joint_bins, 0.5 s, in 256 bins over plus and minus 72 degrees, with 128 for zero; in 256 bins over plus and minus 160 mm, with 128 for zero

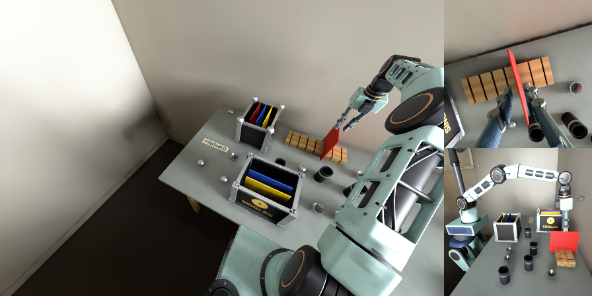R joints 14 56 15 47 -12 72 -4, 718 -97 204, 11 0 -99, 1 -100 1, 24. Torso joints 389. Base. Head 28 52. Camera -14 170 698, 54 29 -79, 47 -88 0

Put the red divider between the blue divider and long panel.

128 130 127 134 128 120 129 45 128 128 128 128 128 128
